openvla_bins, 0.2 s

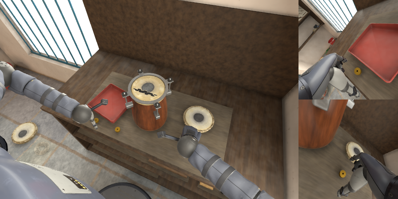R 163 191 755, 4 60 80, 39 -74 54, 71, tips 15 -12 123, 15 106 124, 6 43 75, -10 40 66, -22 39 59. L -304 102 848, 5 60 80, 60 62 -50, 70, tips 15 12 123, 16 -102 125, 6 -44 74, -10 -40 66, -21 -39 60. Base. Camera 789, -4 -60 -80

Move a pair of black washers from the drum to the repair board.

128 116 120 128 128 128 128 129 142 127 128 115 128 128 128 128 128 128 128 128 128 128 131 119 116 128 130 131 134 128 115 128 128 140 129 128 128 128 128 128 128 128 128 128 128 128 128
